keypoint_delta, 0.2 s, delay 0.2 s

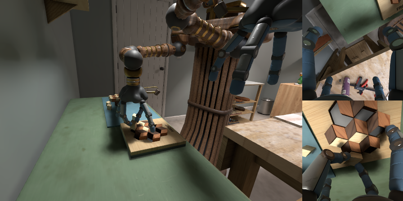R -72 296 602, 1 100 1, -62 1 -78, 23, tips 0 -21 178, 116 0 177, 0 22 178, -115 0 177. L 247 44 313, 0 100 0, -59 0 81, 195, tips 0 110 179, 110 0 179, 0 -110 179, -110 0 179. Base. Camera 377, 1 30 95, 100 -4 0

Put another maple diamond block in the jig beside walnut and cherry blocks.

R503510501490499488508499511t500510495i500500500m500484492r500500500 L500500500500500500500500500
